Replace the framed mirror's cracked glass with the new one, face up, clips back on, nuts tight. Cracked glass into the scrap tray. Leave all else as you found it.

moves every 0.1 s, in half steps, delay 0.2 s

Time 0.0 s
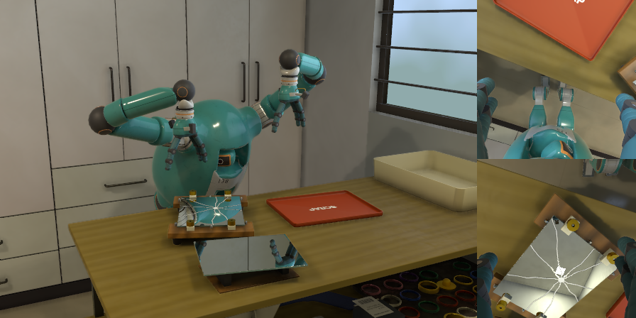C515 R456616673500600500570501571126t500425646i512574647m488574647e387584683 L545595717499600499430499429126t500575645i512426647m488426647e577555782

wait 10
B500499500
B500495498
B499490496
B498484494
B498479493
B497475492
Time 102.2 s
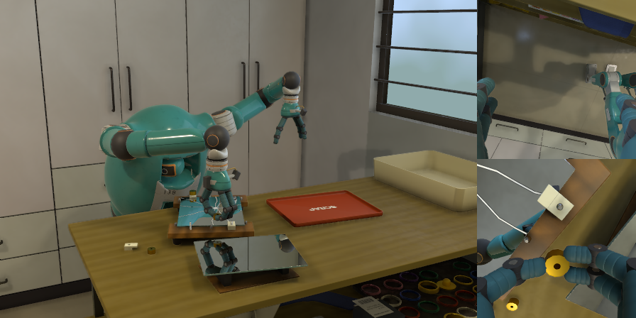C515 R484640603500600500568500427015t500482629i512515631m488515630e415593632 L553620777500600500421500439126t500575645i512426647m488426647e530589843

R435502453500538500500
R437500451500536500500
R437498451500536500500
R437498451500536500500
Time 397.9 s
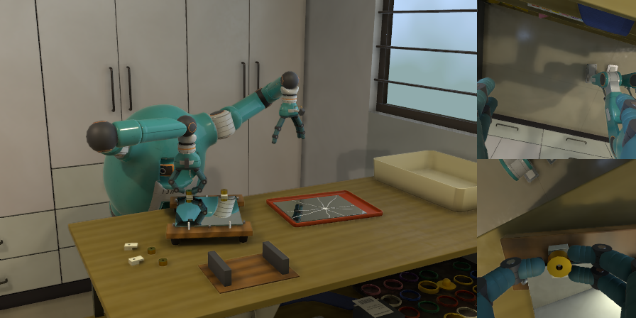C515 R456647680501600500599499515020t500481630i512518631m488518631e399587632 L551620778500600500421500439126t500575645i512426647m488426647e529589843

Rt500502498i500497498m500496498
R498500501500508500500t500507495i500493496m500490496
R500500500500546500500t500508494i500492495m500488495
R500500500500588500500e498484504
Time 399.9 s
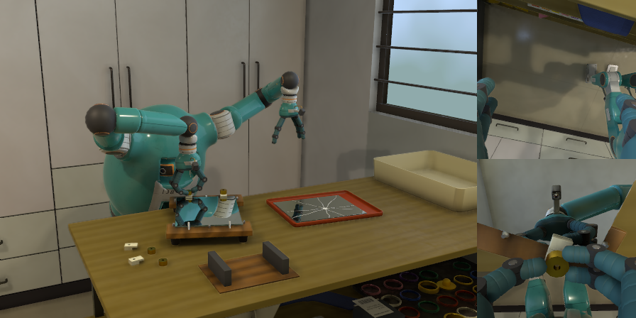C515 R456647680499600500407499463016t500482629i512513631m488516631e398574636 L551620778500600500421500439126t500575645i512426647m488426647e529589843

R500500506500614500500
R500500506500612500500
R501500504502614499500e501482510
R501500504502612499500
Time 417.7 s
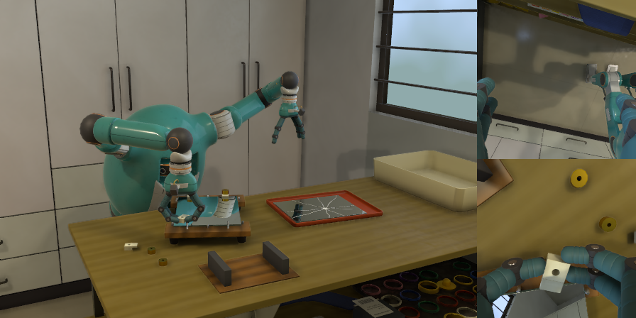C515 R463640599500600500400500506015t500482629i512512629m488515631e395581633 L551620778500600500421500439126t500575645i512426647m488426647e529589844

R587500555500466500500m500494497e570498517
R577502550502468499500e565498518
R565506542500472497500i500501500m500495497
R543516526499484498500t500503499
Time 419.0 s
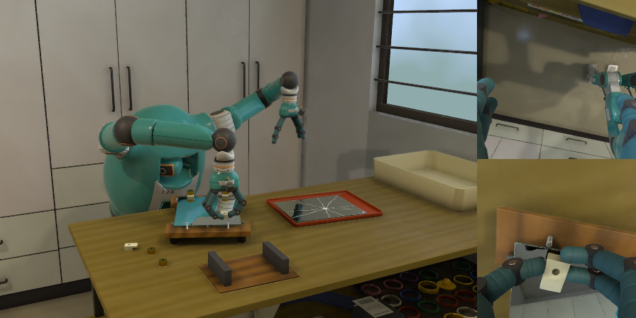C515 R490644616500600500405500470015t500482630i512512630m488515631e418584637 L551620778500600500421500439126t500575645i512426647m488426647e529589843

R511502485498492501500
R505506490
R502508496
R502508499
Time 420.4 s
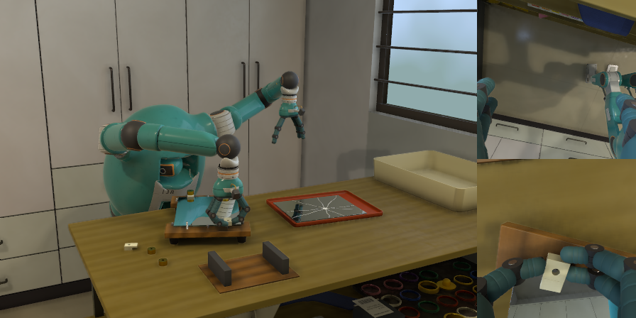C515 R493649612500600500407500464015t500482630i512512630m488515631e423588638 L551620778500600500421500439126t500575645i512426647m488426647e529589844

Rt500499500i500501500m500501500
Rt500498500i500502500m500502500
Rt500496500i500504500m500504500
Rt500495500i500505500m500505500
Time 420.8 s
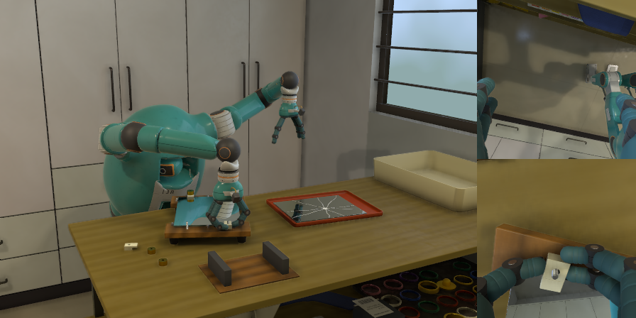C515 R493650612500600500407500464016t500481630i512512630m488516631e423589638 L551620778500600500421500439126t500575645i512426647m488426647e529589843

Rt500495500i500509501m500506500
Rt500498500
Rt500499500m500502499
R500502500
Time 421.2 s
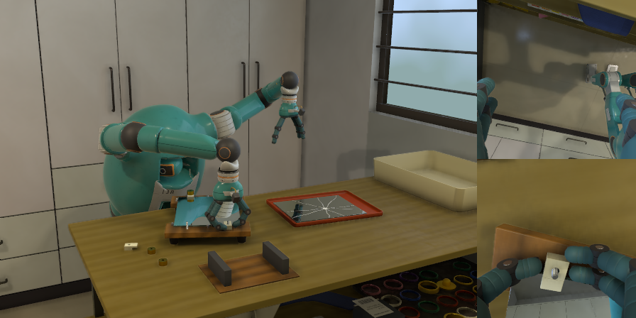C515 R493650612500600500407500464025t500476630i512517630m488521631e423589638 L551620778500600500421500439126t500575645i512426647m488426647e529589843

hold
Ri500501500
hold
hold
Rt500500499
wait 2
R500476500500496500500
R497454500500492500500t500498501i500502500m500502500
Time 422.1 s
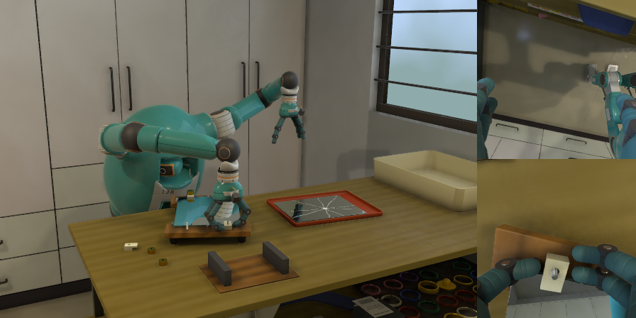C515 R493651612500600500407500464030t500476629i512523631m488523630e423589638 L551620778500600500421500439126t500575645i512426647m488426647e529589843

R485446489500480500500
R468456475500470500500m500502500
R444474453500466500500
R425492441500468500500
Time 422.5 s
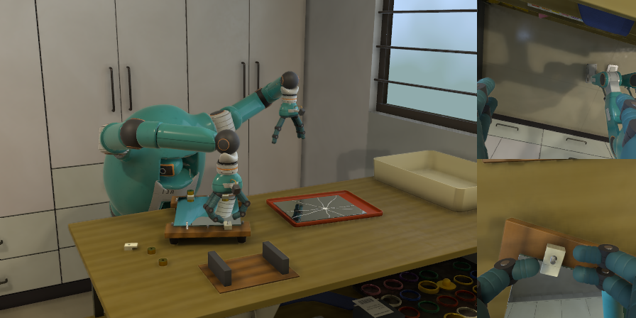C515 R492643611500600500410500457032t500475629i512524631m488524631e422586638 L551620778500600500421500439126t500575645i512426647m488426647e529589844

R413502433501470502500
R414502431501470502500
R416500433498470501500
R416500433498468501500
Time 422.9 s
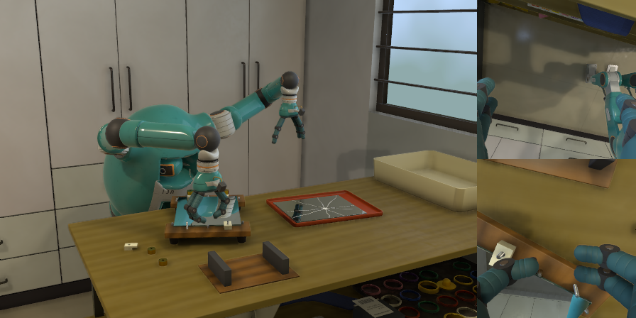C515 R477640599500600500423500437034t500474630i512525631m488525631e411585634 L551620778500600500421500439126t500575645i512426647m488426647e529589844

R416500433500468500500e464502492
R420504437500470500500
R441528453498472501500
R462554472500474503500
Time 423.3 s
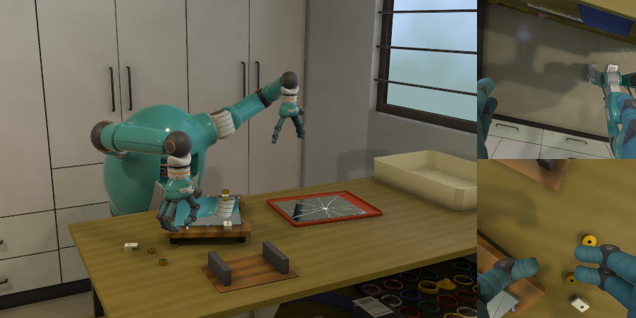C515 R459640584500600500439501420034t500474630i512525631m488525631e401587632 L551620778500600500421500439126t500575645i512426647m488426647e529589844

R485562486500478503500
R495558494500484500500
R501534502500490500500
hold
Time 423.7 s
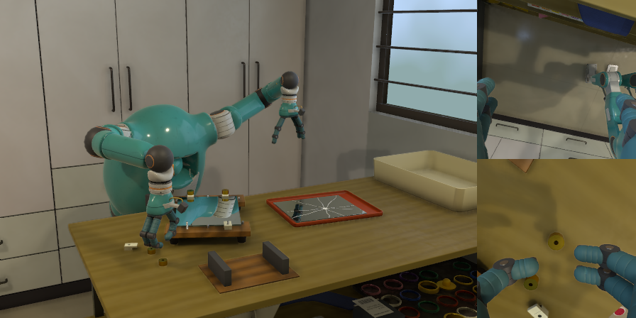C515 R450649577500600500456500410034t500474630i512525631m488525631e398591630 L551620778500600500421500439126t500575645i512426647m488426647e529589844

R501500502
R500500500
hold
hold
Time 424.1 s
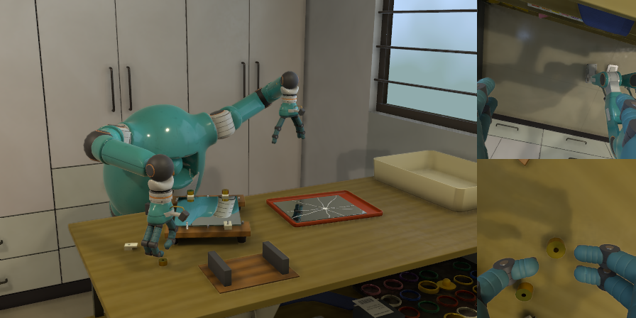C515 R450654577500600500460500409034t500474630i512525631m488525631e397593630 L551620778500600500421500439126t500575645i512426647m488426647e529589844

R502514499
R503528500
R503532500
R503526500
R503522500
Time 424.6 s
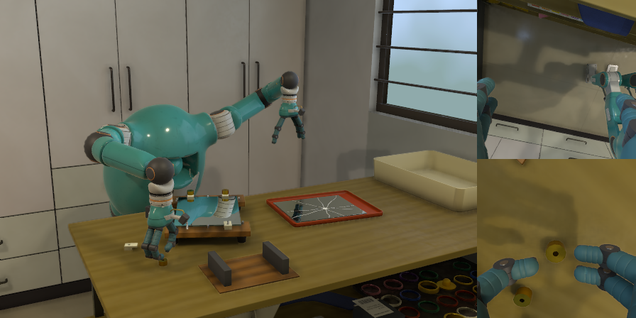C515 R450656577500600500459500409034t500474630i512525631m488525631e397595630 L551620778500600500421500439126t500575645i512426647m488426647e529589844

R500516500
R500510500
R500504500
hold
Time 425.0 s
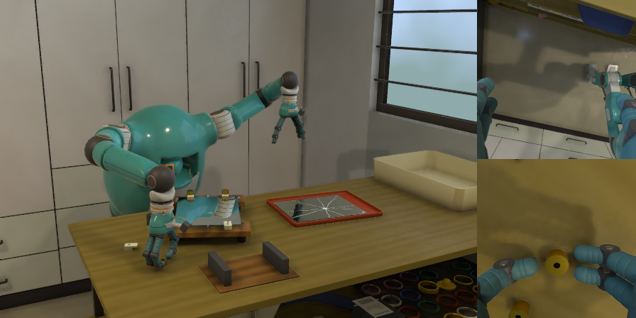C515 R451661577500600500459500409034t500474630i512525631m488525631e398597629 L551620778500600500421500439126t500575645i512426647m488426647e529589844

Rt500505500i500496500m500496500
Rt500511500i500489500m500489500
Rt500505498i500497499m500497499
Rt500501500i500498500m500498500
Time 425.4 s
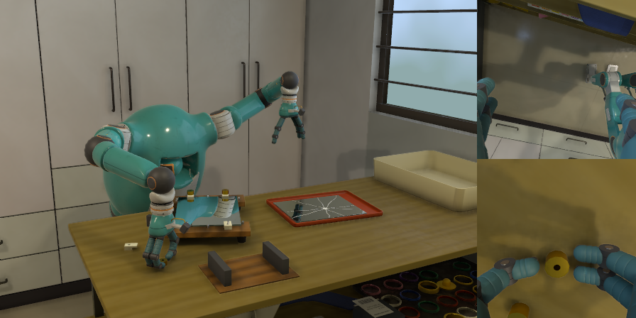C515 R451662577500600500459500409030t500476630i512523631m488523631e398597629 L551620778500600500421500439126t500575645i512426647m488426647e529589844

Rt500501500i500495500m500495500
Rt500501501i500495501m500496501
Rt500503500i500495500m500495500
Rt500502499i500499499m500498499
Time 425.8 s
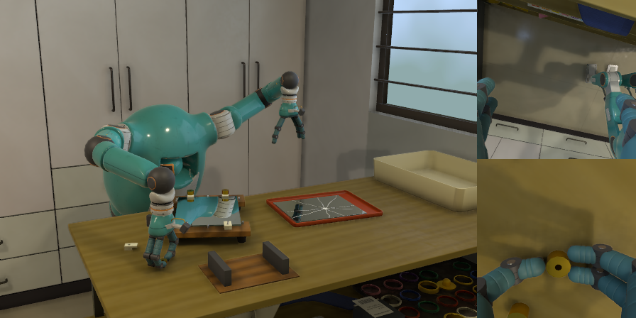C515 R451662577500600500459500409019t500481630i512517631m488517631e398597629 L551620778500600500421500439126t500575645i512426647m488426647e529589844

Rt500506496i500496497m500495497
Rt500510494i500493496m500492495
hold
Ri500492496m500490495
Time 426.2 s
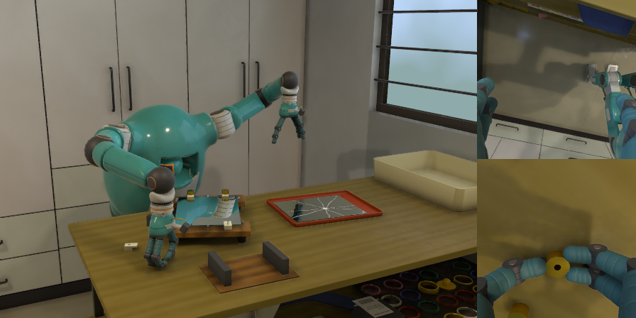C515 R451662577500600500459500409016t500482629i512515630m488516631e398597629 L551620778500600500421500439126t500575645i512426647m488426647e529589844

Rt500509496i500492497
Rt500508497i500493498m500492496
Rt500507497i500494498
R500496500i500495498
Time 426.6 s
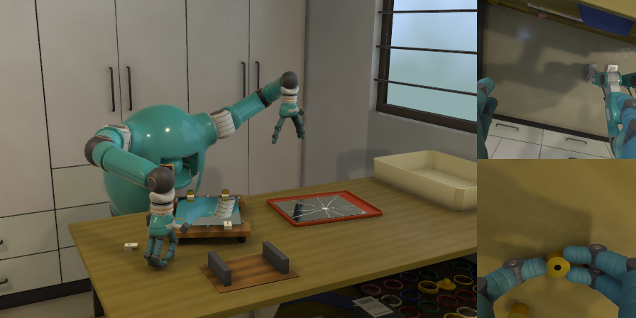C515 R451662577500600500459500409015t500483629i512514630m488516631e398597629 L551620778500600500421500439126t500575645i512426647m488426647e529589844

R500478500499498498500t500506497m500493496
R500454500499496498500m500493497
R500428500500486500500i500496498
R501414502501476502500t500505498
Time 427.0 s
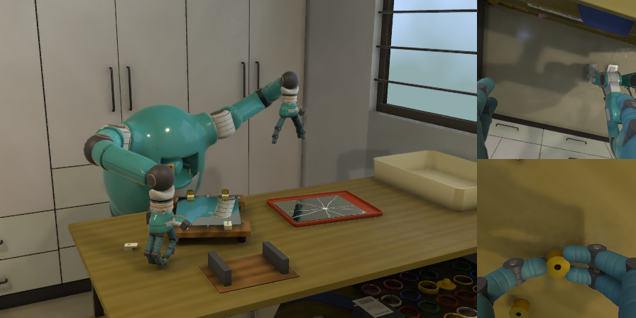C515 R451659577500600500460500408015t500483629i512514631m488516631e397596629 L551620778500600500421500439126t500575645i512426647m488426647e529589844

R511422509501470502500
R524442519500466500500
R536470530500464500500m500494497
R544490536500464500500
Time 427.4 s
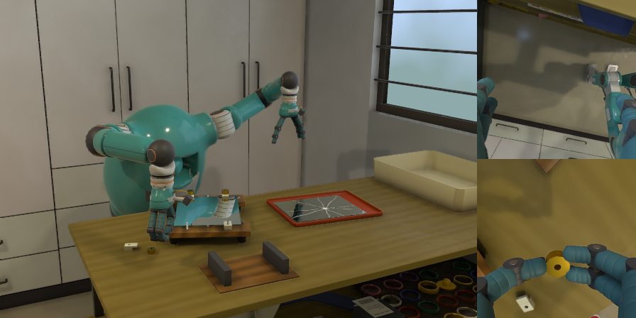C515 R452642578500600500478500403015t500483629i512514631m488516631e399590631 L551620778500600500421500439126t500575645i512426647m488426647e529589844

R548500538501464502500
R550500539501464502500e522494507
R551500541500464500500e524490506
R550500539500464500500t500504498
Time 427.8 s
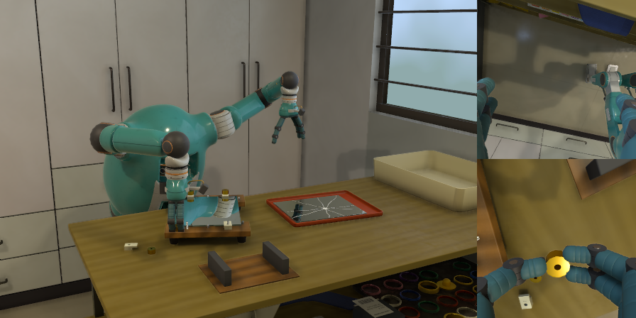C515 R461640586500600500505500400015t500483629i512514631m488516631e402588632 L551620778500600500421500439126t500575645i512426647m488426647e529589844

R550500539500464500500
R548500540500464500500m500494496
R548498540502464499500
R550500539502464499500
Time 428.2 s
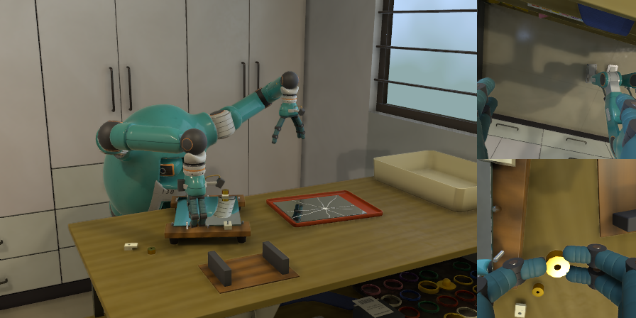C515 R472640595500600500532500405015t500482629i512514631m488516631e407587633 L551620778500600500421500439126t500575645i512426647m488426647e529589844

R550500539500464500500
R548500538500464500500
R543502534500464500500
R537508531500466500500
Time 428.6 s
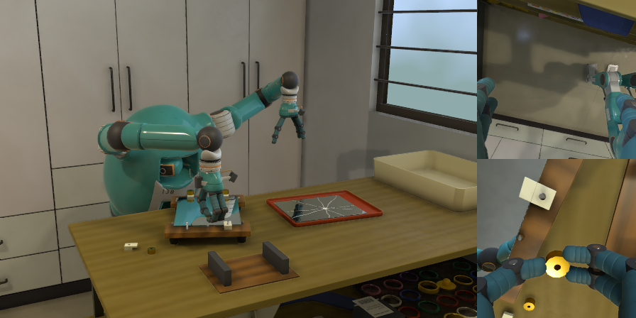C515 R482640603500600500556500417016t500482629i512514630m488516631e414587635 L551620778500600500421500439126t500575645i512426647m488426647e529589844

R527514522500478500500t500505498
R517520514
R508514506
R503506503500500500500
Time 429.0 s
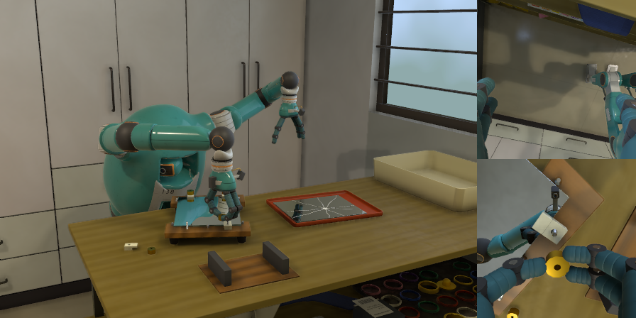C515 R489642609500600500571500430015t500482629i512514631m488516631e419588637 L551620778500600500421500439126t500575645i512426647m488426647e529589844

hold
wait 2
R507500508
R514500517
R516502518
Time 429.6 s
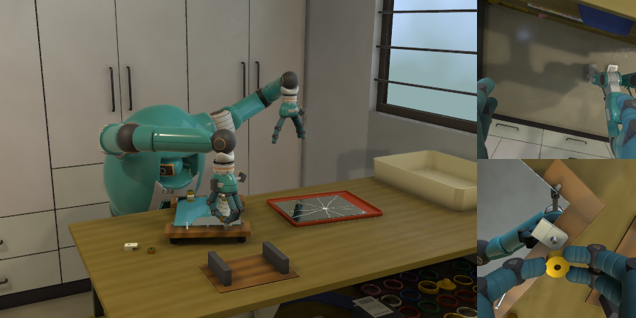C515 R490644610500600500571500430015t500482629i512514631m488516631e420589637 L551620778500600500421500439126t500575645i512426647m488426647e529589844

R512504514
R505506506
R501508502
R500508500
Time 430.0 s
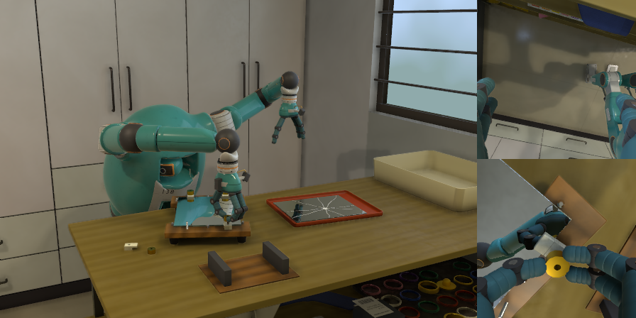C515 R493644613500600500571500430015t500482629i512514631m488516631e422589637 L551620778500600500421500439126t500575645i512426647m488426647e529589844

R500506500
R500504500
hold
hold
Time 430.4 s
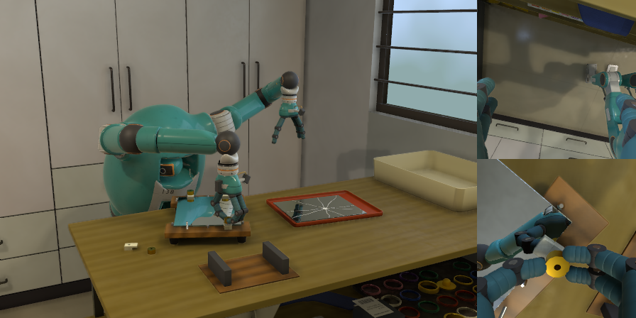C515 R493646613500600500571500430015t500482629i512514631m488516631e422590637 L551620778500600500421500439126t500575645i512426647m488426647e529589844

hold
R500502500
R500504500500508500500
R499504498500546500500
R499502498500588500500e501488504
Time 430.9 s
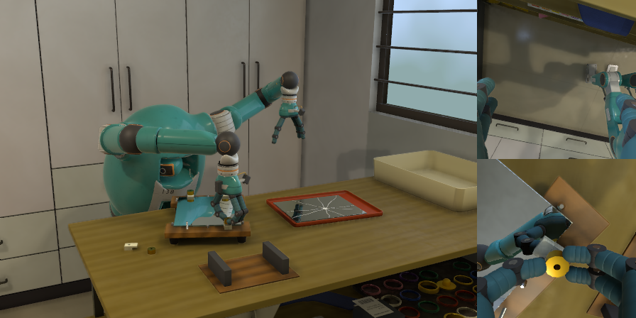C515 R493646613500600500571500430016t500482629i512514630m488516630e422590637 L551620778500600500421500439126t500575645i512426647m488426647e529589844

R499502498500606500500t500507497m500492496
R499502498500612500500t500508496
R500502500500614497500i500495498m500491495
R500502500500614497500
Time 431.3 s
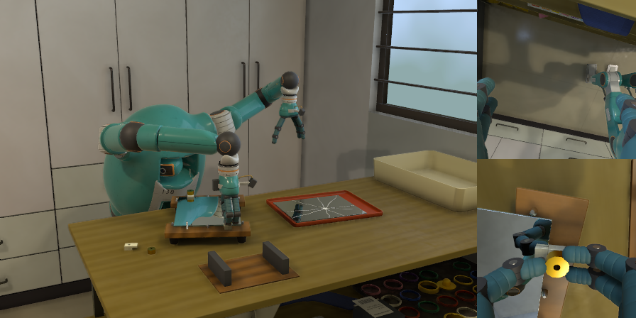C515 R493646613500600500516500401016t500482629i512514630m488516630e422588638 L551620778500600500421500439126t500575645i512426647m488426647e529589844

R498502501502612499500t500508496
R498502501502610499500
R498502501500612497500
R500502503499614498500e500484506
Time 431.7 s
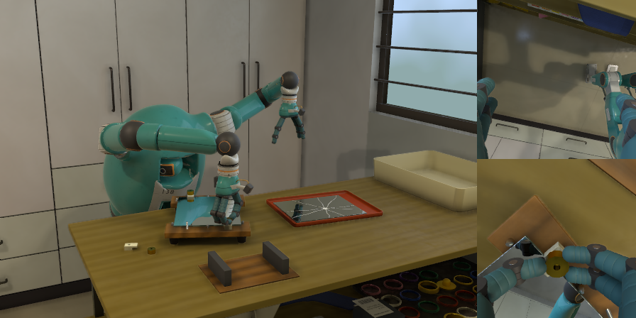C515 R493646613500600500438500422015t500482629i512514630m488516630e422588638 L551620778500600500421500439126t500575645i512426647m488426647e529589844

R501502502502612499500
R501502502502610499500
R501502502500612497500
R501502502500612497500
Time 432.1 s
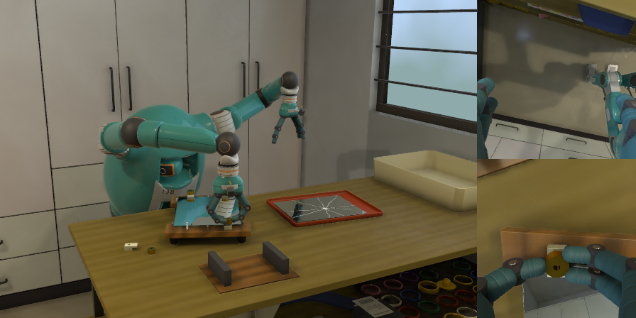C515 R493646613500600500400500493015t500482629i512514630m488516630e423585639 L551620778500600500421500439126t500575645i512426647m488426647e529589843

R501502502500612497500
R504502502500610497500
R504500502499612498500e505484509
R504500502499612498500
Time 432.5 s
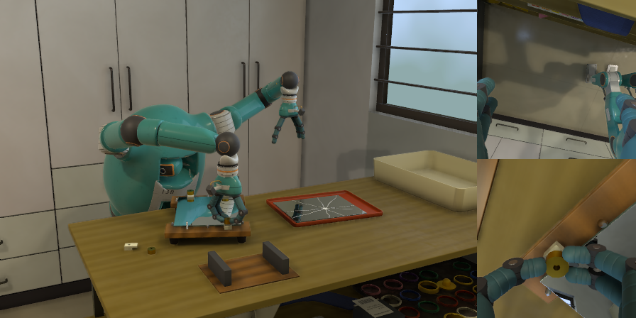C515 R493646613500600500427500569015t500482629i512514630m488516630e423584639 L551620778500600500421500439126t500575645i512426647m488426647e529589844

R503500500500612497500
R504500499499610496500
R504500499499612498500
R504500499499614498500
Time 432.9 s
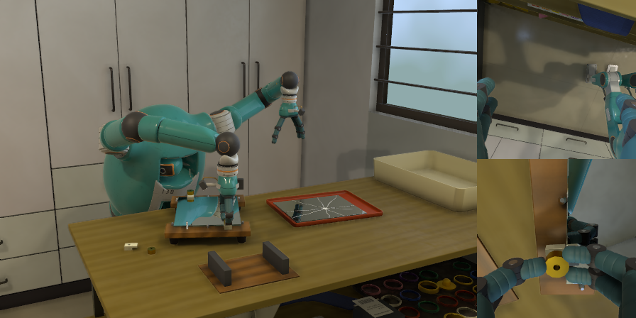C515 R492647613500600501501499600015t500482629i512514630m488516630e424581641 L551620778500600500421500439126t500575645i512426647m488426647e529589844

R504500499500612497500
R505500496497612497500e506484510
R505500496499610498500
R505500496499604498500t500507496i500496499m500493497
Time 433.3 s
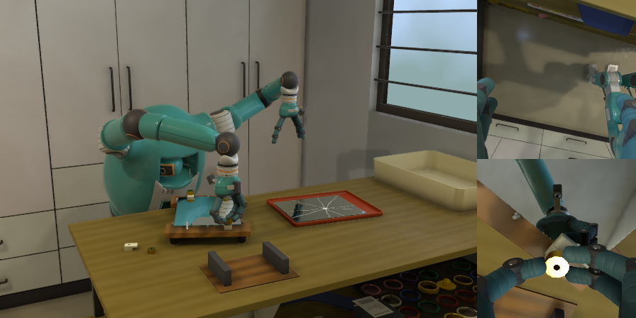C515 R492647614500600501575500566016t500482629i512514630m488516630e424580642 L551620778500600500421500439126t500575645i512426647m488426647e529589844

R503500495499566498500t500502499i500499500m500498499
R502500496499524498500t500499500i500501500m500501500
Rt500498500i500503500m500503500
Rt500497500i500504500m500504500
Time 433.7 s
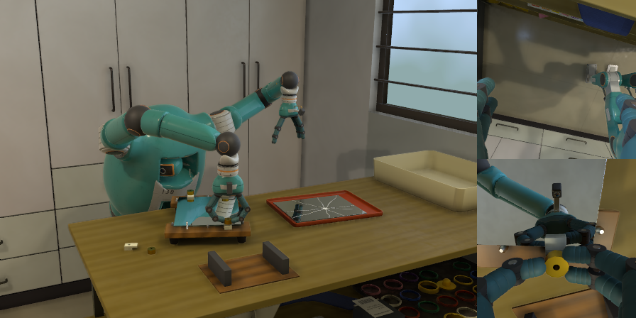C515 R493647614500600500599500512016t500481630i512514630m488515630e425577643 L551620778500600500421500439126t500575645i512426647m488426647e529589844

Rt500496500i500505500m500505500
Rt500495500i500507500m500505500
Rt500497500i500505500
Rt500499500
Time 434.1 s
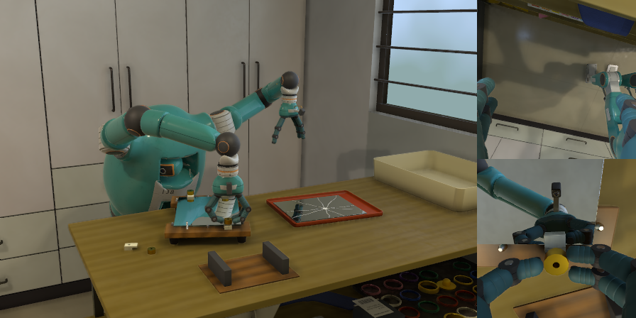C515 R493647613500600500599500511024t500478630i512518630m488520630e425577643 L551620778500600500421500439126t500575645i512426647m488426647e529589844

hold
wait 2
R501500504
R501500507
hold
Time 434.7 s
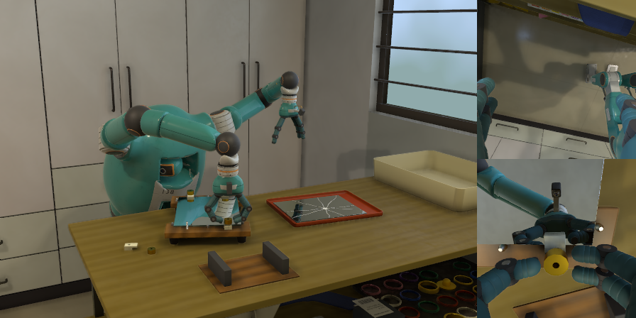C515 R493647613500600500599500512029t500476630i512522630m488523630e425577643 L551620778500600500421500439126t500575645i512426647m488426647e529589844

R498500501
hold
hold
R500498500500454500500
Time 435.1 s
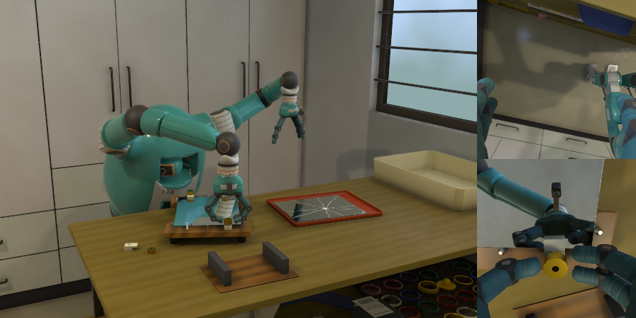C515 R493647614500600500599500512029t500476630i512522630m488523630e425577643 L551620778500600500421500439126t500575645i512426647m488426647e529589844

R500498500500408503500
R500502500500390503500
R500502500501388502500
R498500501501388502500
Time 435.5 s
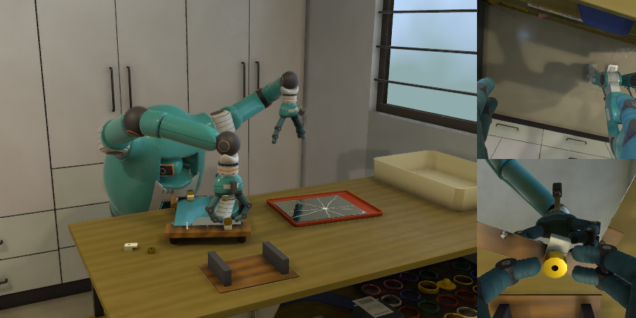C515 R493647614500600500585500552029t500476630i512522630m488523630e424578643 L551620778500600500421500439126t500575645i512426647m488426647e529589844

R500500500498390501500e496506495
R500500500498388501500
R500498500500388503500
R500500500500388503500
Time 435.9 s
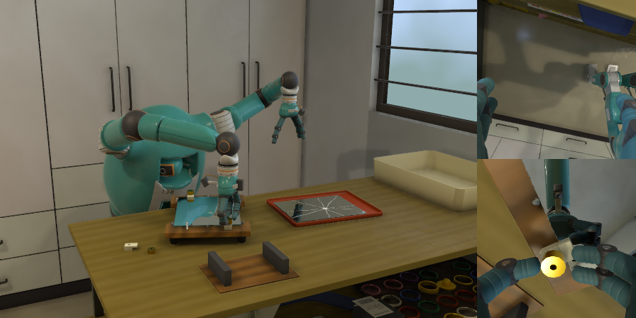C515 R493647614500600500519500598030t500476630i512522630m488523630e423580641 L551620778500600500421500439126t500575645i512426647m488426647e529589844

R500500500501390502500
R498500501501388502500
R500500500498388501500
R500500500498386501500e497504497
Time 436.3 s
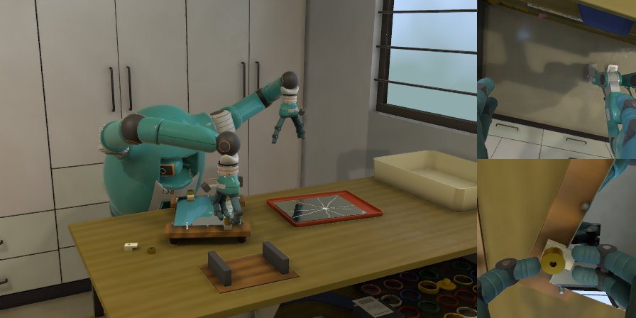C515 R493646614500600500441499581030t500476630i512522630m488523630e423583640 L551620778500600500421500439126t500575645i512426647m488426647e529589844

R500500500500388503500
R500500500501388502500
R500500500501388502500
R500500500500388500500
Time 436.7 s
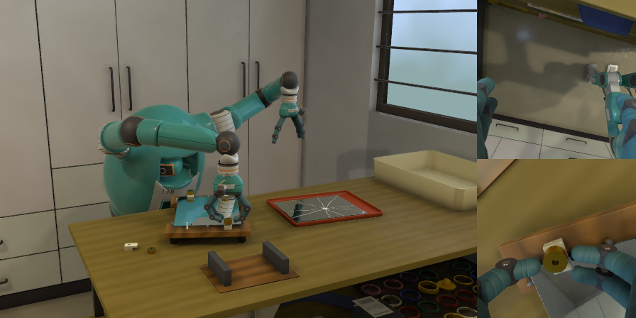C515 R493646614500600500401500511030t500476630i512522630m488523630e422584639 L551620778500600500421500439126t500575645i512426647m488426647e529589844

R498500501498388501500
R498500501500388503500
R501498502500388503500e503504500
R501500502501386502500
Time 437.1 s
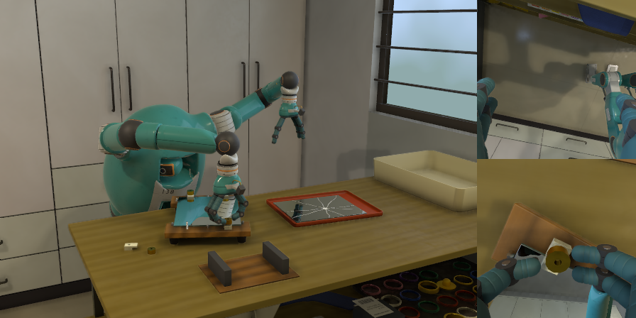C515 R492646614500600500425500434030t500476630i512522630m488523630e421587638 L551620778500600500421500439126t500575645i512426647m488426647e529589844

R500500500501388502500
R499500498501390502500
R500500500500388500500t500506500i500496500m500496500
R501500502498388501500t500507500i500495500m500495500
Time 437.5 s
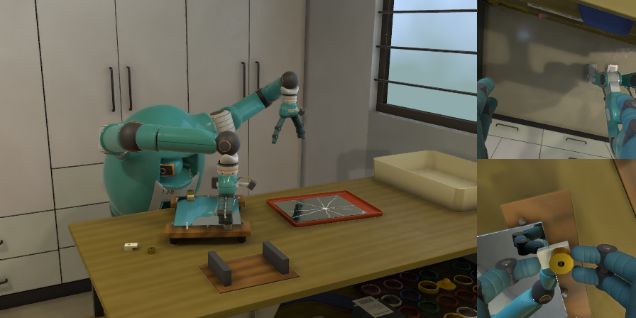C515 R493646614500600500499500400030t500476630i512522630m488523630e422588638 L551620778500600500421500439126t500575645i512426647m488426647e529589844

R500500500498394501500e502502499
R500500500501436502500i500495500m500498500
R501500502500476500500t500502500i500495500m500501500
Rt500502500
